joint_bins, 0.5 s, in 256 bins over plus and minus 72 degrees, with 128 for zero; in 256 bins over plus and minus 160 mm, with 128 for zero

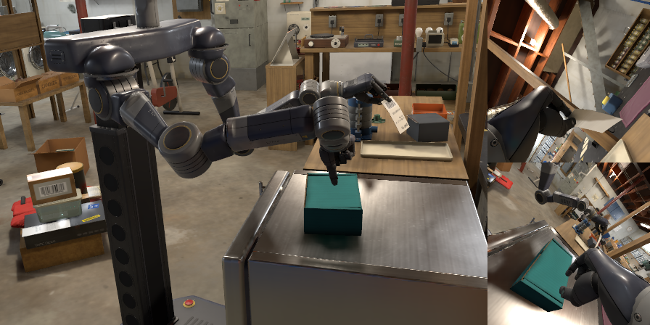R joints 16 79 -55 39 105 -96 -91, 591 -63 1002, 5 25 -97, -37 90 21, 12, tips 15 28 124, 15 65 126, 6 44 74, -10 40 66, -22 39 60. L joints 66 27 -49 107 1 -31 -1, 585 425 1064, 73 46 -51, -61 9 -79, 0, tips 15 -40 124, 17 -50 125, 7 -45 63, -10 -43 56, -22 -42 51. Torso joints 562. Base. Camera 940 -1057 1438, -48 80 -36, 87 49 -5

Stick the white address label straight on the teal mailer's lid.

128 128 128 128 128 128 128 33 128 128 128 128 128 128 128 128 128 128 128 128 128 128 128 140 125 102 142 153 128 112 0 128 128 128 128 128 128 128 128 128 128 128 128 128 128 128 128 128 128 128
